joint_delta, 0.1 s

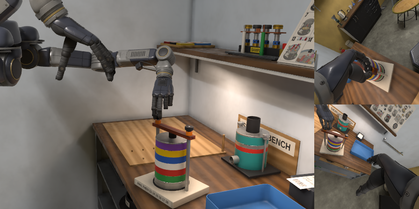R joints 103 97 -45 101 104 -95 7, 339 -431 474, 0 0 -100, 100 0 0, 96, tips 15 -12 123, 21 106 124, 4 106 125, -13 107 122, -28 104 102. L joints -6 87 -72 26 108 -85 -75, 583 -81 272, 0 -1 -100, 27 96 -1, 19, tips 17 -30 124, 25 -65 125, 5 -64 125, -10 -42 56, -22 -42 51. Torso joints 664. Base. Camera 379 -1206 589, 17 96 -24, 99 -17 2

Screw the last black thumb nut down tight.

R499500500500500500501500t500500500 L472509502448500471448485t501468486i497517494m500514494r500500500l501500500 B500500500
